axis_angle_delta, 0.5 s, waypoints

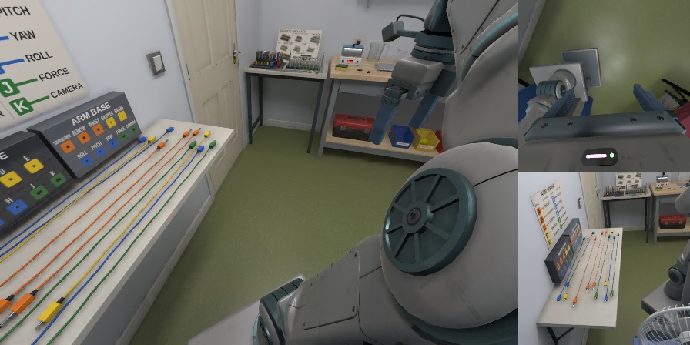R 173 -287 262, 0 0 -100, 0 -100 0, 110. Base. Head -28 41. Camera -5 110 455, 66 -36 -66, -47 -88 0

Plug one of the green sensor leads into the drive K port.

position: 0.3 0.0 -0.1; rotation: -0.02 0.99 0.10 0.3
base: 11.9 1.4 13.3
